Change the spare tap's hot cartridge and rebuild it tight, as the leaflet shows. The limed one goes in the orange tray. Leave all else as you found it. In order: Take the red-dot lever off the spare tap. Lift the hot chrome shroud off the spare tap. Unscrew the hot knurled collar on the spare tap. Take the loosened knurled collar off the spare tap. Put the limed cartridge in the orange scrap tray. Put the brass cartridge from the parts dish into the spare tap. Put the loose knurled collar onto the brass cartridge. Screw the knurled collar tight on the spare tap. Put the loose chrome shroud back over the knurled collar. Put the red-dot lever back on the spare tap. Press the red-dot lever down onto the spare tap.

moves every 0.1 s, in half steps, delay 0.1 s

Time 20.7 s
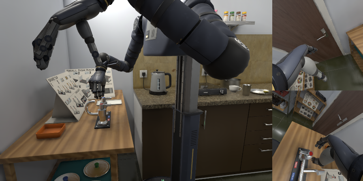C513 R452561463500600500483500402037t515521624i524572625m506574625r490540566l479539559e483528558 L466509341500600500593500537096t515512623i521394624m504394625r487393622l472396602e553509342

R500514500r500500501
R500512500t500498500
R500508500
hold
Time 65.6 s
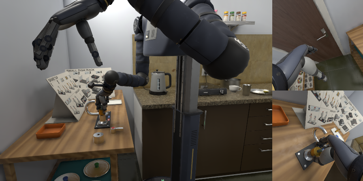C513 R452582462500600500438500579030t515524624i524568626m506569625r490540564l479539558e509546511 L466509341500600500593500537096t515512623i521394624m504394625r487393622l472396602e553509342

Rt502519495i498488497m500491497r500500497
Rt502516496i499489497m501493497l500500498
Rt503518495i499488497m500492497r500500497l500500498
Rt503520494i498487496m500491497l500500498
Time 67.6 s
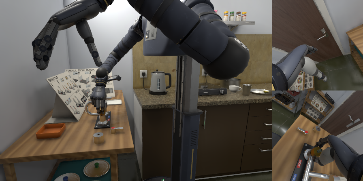C513 R452582463499600501504501400029t515524624i524568626m506569625r490543556l478542551e460509561 L466509341500600500593500537096t515512623i521394624m504394625r487393622l472396602e553509342

R500498500499418498500t502518495i498490497m500493497
R500496500499410498500t501520495i498488497m500492497
R502496499499402498500t501522494i498486497m500491497
R502496499499394498500
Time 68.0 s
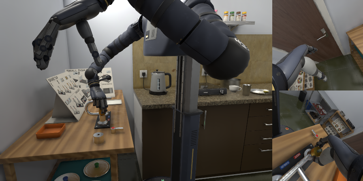C513 R452582463499600500562500421029t516524624i524569626m506569625r490543556l478542551e449503553 L466509341500600500593500537096t515512623i521394624m504394625r487393622l472396602e553509342

R501496497502388499500t501521494i499487496
R501496497502386499500t501520494e465496400
R502494499500388500500t501522494i498486496
R502494499500388500500
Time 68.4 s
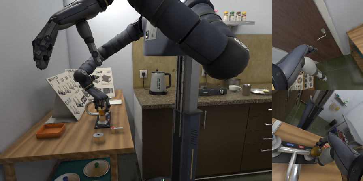C513 R452582463500600500600500490029t515524624i524568626m507569625r490543556l478542551e442504534 L466509341500600500593500537096t515512623i521394624m504394625r487393622l472396602e553509342

R502494499502386499500e480486406
R502494499503386501500e481474408
R502496499501402502500
R501500497501442502500
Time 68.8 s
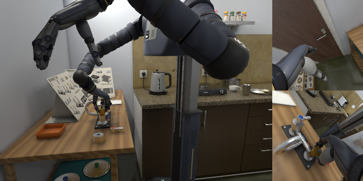C513 R452581462500600499576500565029t515524624i524568626m507569625r490543556l478542551e438500515 L466509341500600500593500537096t515512623i521394624m504394625r487393622l472396602e553509342

R500500500
Rt502521494i498487497
R501500502500500500500t501515496i499490497m499494498
R500500500
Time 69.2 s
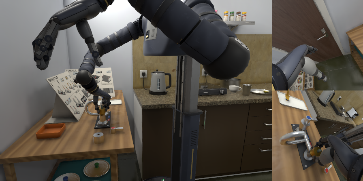C513 R452581462500600500564500577029t515524624i524568626m507569625r490543556l478542551e438499511 L466509341500600500593500537096t515512623i521394624m504394625r487393622l472396602e553508342

R502494499500504500500m500494498
R502486499500510500500i498491498
R500478500500516500500
R498472501500522500500
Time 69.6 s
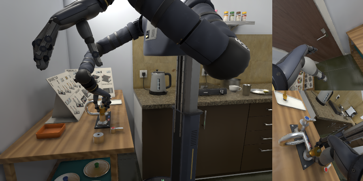C513 R452579462500600500567500574030t514524624i524568626m506569625r490543556l478542551e437499511 L466509341500600500593500537096t515512623i521394624m504394625r487393622l472396602e553509342

R500462500500528500500
R500452500500534500500e489476529
R499448498500536500500t502518495i499489497m500492497
R498452495500538500500t502521495i498488497m500491497
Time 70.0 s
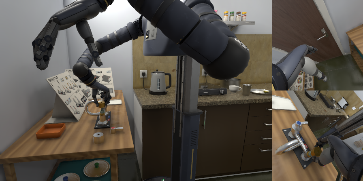C513 R452570462500600500582500558030t514524624i524568626m506569625r490543556l478542551e436496516 L466509341500600500593500537096t515512623i521394624m504394625r487393622l472396602e553509342

R493464479502538499500t502522494i498487497
R485478461499538498500
R479492442499538498500i498487496
R474502431500538500500
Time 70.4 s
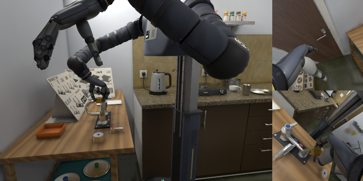C513 R450564456500600500595500532029t515524624i524568626m507569625r490543556l478542551e435493519 L466509341500600500593500537096t515512623i521394624m504394625r487393622l472396602e553509342

R471508425500538500500
R472510427500538500500
R477518438500536500500
R480528450499536503500
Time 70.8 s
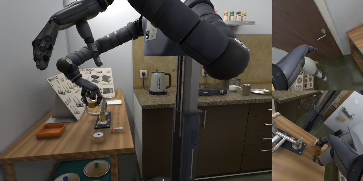C513 R444565441501600501600499505029t514524624i524568626m507569625r490543556l478542551e436496510 L466509341500600500593500537096t515512623i521394624m504394625r487393622l472396602e553509342

R486540463499538503500e511518484
R491550474498538501500e511520495
R494560487498538501500
R498568496498538501500
